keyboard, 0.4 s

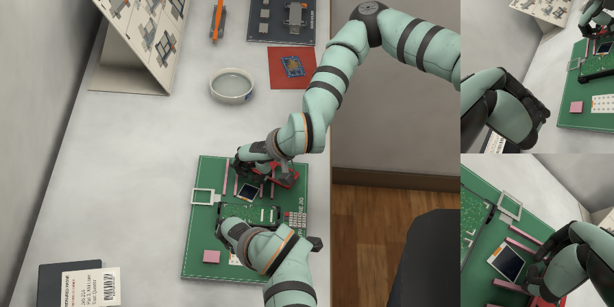R 54 1157 958, -3 100 2, -90 -3 44, 1, tips 15 29 90, 15 48 92, 5 37 62. L 17 1042 707, -13 98 16, 59 21 -78, 0, tips 18 -37 68, 15 -38 104, 5 -37 63. Base. Camera 1185, 1 75 66, 100 -1 0

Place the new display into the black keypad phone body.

R> d2 f13 w4 k1 q3 l1 x1 thumb 0 3 -1 index 1 -4 -1 middle 0 1 -2
